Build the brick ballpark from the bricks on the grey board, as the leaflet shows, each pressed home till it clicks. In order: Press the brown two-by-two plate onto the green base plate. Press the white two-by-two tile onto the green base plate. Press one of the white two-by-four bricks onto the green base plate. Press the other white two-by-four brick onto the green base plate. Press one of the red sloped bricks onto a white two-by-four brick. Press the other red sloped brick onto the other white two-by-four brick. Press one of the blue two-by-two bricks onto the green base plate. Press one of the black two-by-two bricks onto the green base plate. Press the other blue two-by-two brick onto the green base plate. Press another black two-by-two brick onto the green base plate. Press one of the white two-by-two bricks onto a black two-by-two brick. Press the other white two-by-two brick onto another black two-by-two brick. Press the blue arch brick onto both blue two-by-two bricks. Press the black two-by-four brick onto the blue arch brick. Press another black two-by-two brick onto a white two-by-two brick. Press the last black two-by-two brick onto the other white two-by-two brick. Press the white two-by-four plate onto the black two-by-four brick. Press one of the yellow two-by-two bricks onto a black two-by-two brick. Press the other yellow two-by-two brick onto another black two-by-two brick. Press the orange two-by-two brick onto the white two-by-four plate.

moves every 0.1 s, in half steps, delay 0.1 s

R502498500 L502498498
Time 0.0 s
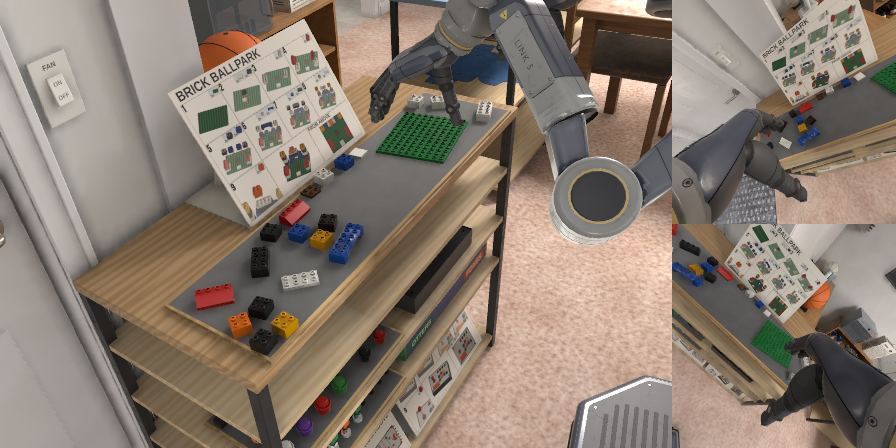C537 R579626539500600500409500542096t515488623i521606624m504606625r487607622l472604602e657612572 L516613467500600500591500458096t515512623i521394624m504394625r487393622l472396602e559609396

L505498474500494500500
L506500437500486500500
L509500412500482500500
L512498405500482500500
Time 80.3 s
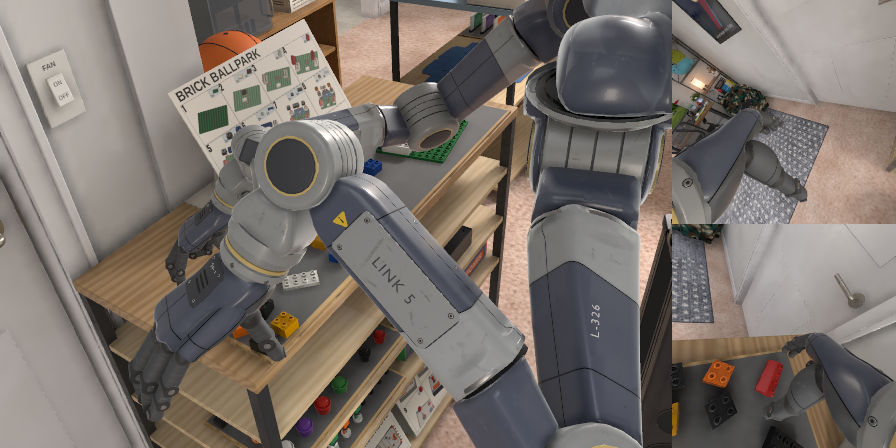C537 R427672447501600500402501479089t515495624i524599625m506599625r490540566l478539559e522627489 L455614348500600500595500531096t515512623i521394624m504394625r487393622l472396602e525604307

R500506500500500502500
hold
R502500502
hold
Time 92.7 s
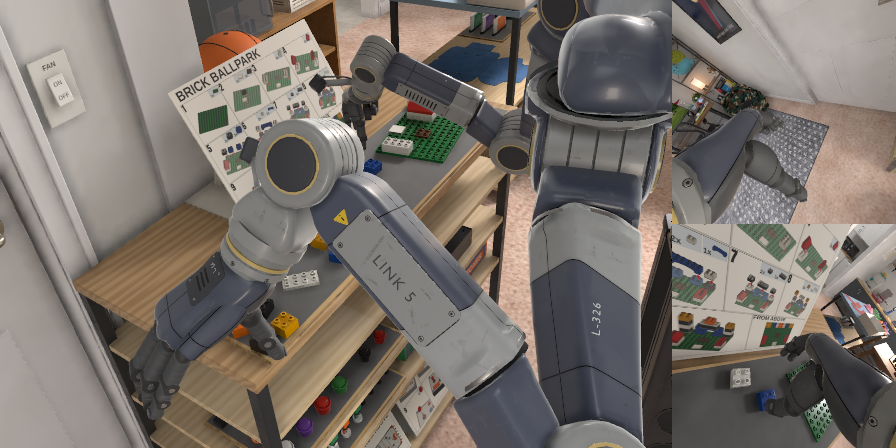C537 R490664544500600500482500598072t515503624i524590625m506590625r490540566l479539559e564647498 L455613349499600500595500530096t515512623i521394624m504394625r487393622l472396602e525604307

R443504429500538500500
R443504429500538500500
R441504429500538502500
R441506429500538502500
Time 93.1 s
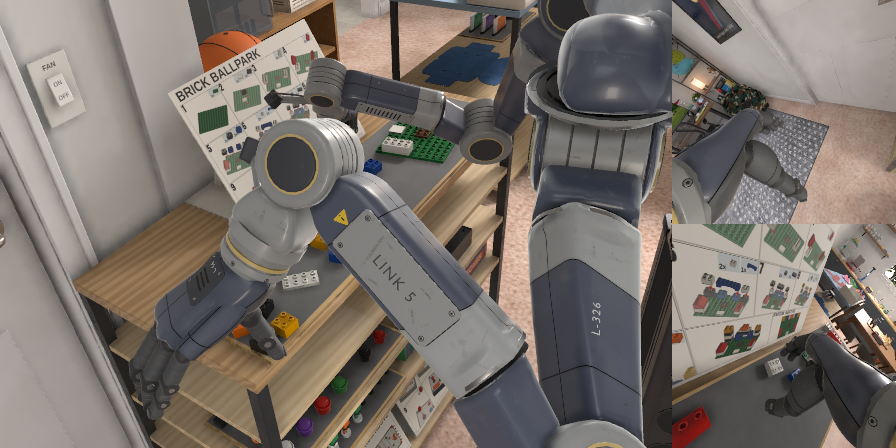C537 R477666528500600500511500599072t515503624i524590625m506590625r490540566l479539559e548642499 L455613349499600500595500530096t515512623i521394624m504394625r487393622l472396602e525604307

R443508429498538500500
R445512430498538500500
R449516438500536500500
R460518449500534502500
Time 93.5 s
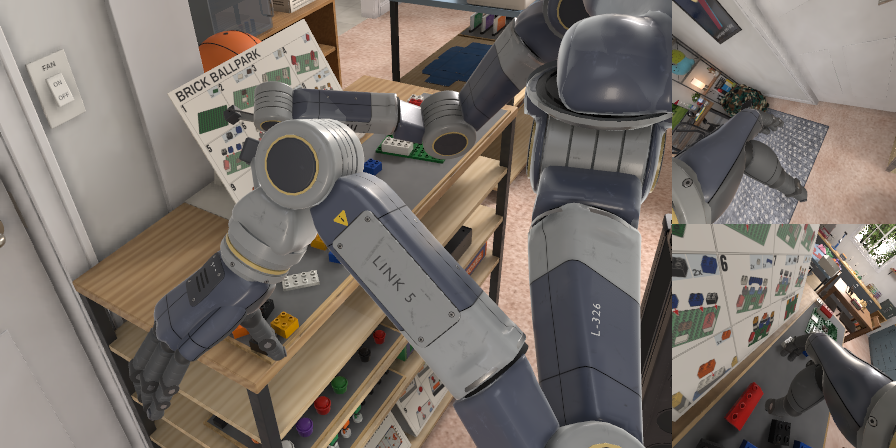C537 R464668512500600500539500592072t515503624i524590625m506590625r490540566l479539559e530633492 L455613348499600500595500530096t515512623i521394624m504394625r487393622l472396602e525604307

R477522470498522502500
R491522488498510500500
R502514498
hold
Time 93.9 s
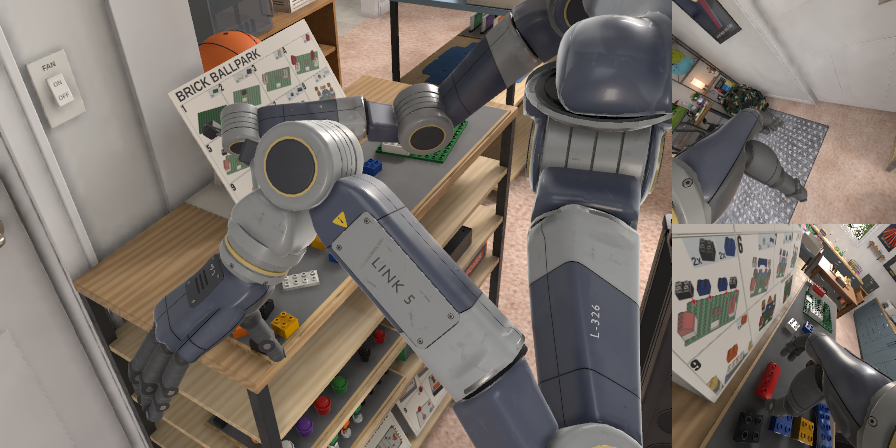C537 R458672504500600500555499584072t515503624i524590625m506590625r490540566l479539559e520626486 L455613348500600500595500531096t515512623i521394624m504394625r487393622l472396602e525604307

hold
hold
hold
hold
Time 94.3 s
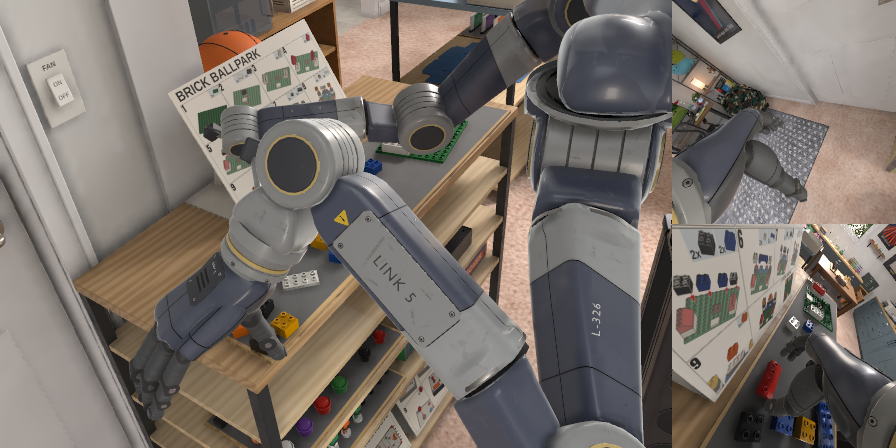C537 R458673504500600500555500584072t515503624i524590625m506590625r490540566l479539559e521626486 L455613348499600500595500530096t515512623i521394624m504394625r487393622l472396602e525604307

R503498503
hold
R503500503
hold
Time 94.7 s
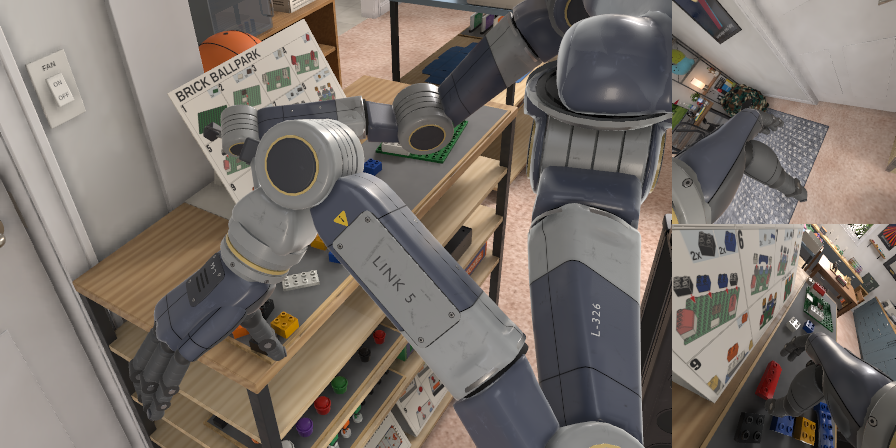C537 R458673505500600500555500584072t515503624i524590625m506590625r490540566l479539559e521626486 L455613348500600500595500530096t515512623i521394624m504394625r487393622l472396602e525604307

hold
hold
R504508499
R506518499
R506524499
